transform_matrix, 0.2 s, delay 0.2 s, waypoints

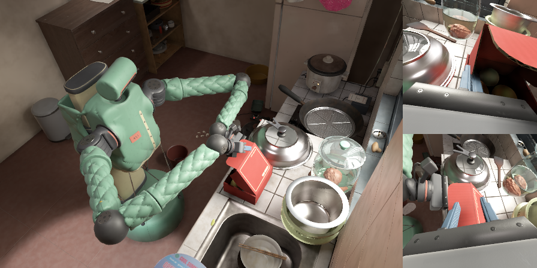R 722 77 451, 26 69 -67, 93 1 37, 46. L 737 153 332, 93 0 -38, 0 -100 0, 1. Base. Camera 1100 -790 1537, -40 57 -72, 86 51 -7
right matrix: -0.263 0.928 0.263 0.722 0.719 0.007 0.695 0.077 0.643 0.372 -0.670 0.451; gripper: 0.046
left matrix: 0.378 0.001 0.926 0.737 0.004 -1.000 0.000 0.153 0.926 0.003 -0.378 0.332; gripper: 0.001
base: 0.000 0.000 0.000

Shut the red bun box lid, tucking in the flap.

right matrix: -0.262 0.928 0.264 0.736 0.720 0.005 0.694 0.081 0.643 0.372 -0.669 0.410; gripper: 0.038
left matrix: 0.373 0.001 0.928 0.737 -0.005 -1.000 0.004 0.153 0.928 -0.006 -0.373 0.333; gripper: 0.003
base: 0.000 0.000 -0.001
